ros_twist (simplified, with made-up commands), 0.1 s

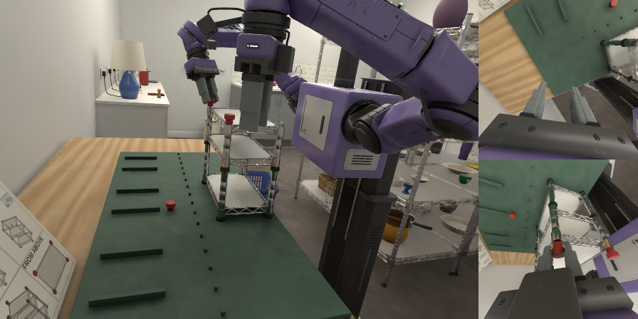R 465 -45 293, -29 41 -87, -82 -58 0, 24. L 440 419 322, 0 0 -100, -52 -86 0, 42. Base. Camera 557 860 407, -21 -93 -32, -98 19 10

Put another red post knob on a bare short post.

right_twist: {linear: {x: 0.001, y: -0.002, z: -0.004}, angular: {x: 0.00, y: 0.00, z: 0.00}}
right_gripper: {position: 0.000}
left_twist: {linear: {x: 0.015, y: -0.034, z: -0.010}, angular: {x: 0.00, y: 0.00, z: 0.04}}
left_gripper: {position: 0.042}
cmd_vel: {linear: {x: 0.000, y: 0.000}, angular: {z: 0.00}}
